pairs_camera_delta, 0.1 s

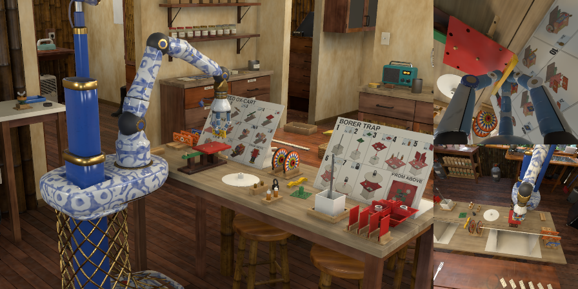R 15 -65 2370, -2 96 28, 71 -18 68, 5, tips 0 -16 147, 7 5 146, -6 4 146. Base. Camera 751, 1 -96 -28

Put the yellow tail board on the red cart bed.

position x=+8 y=+10 z=-4 rotation rx=-0.2 ry=+0.1 rz=-0.3 grip=-5 thumb thumb_x=+0 thumb_y=+5 thumb_z=-3 index index_x=-5 index_y=-4 index_z=-3 middle middle_x=+5 middle_y=-4 middle_z=-3 | base forward=+0 left=+0 turn_left=+0.0
